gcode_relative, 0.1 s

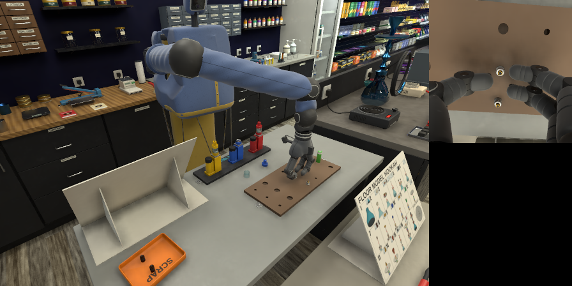R 797 101 30, -1 0 -100, -22 97 0, 19, tips 0 -22 158, 15 21 160, -15 20 160. Base. Camera 1378 -539 640, -80 37 -48, 44 89 -5

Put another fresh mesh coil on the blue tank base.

G91 G1 X0.8 Y-0.1 Z-4.4 A0.0 B0.0 C0.0 S19.3
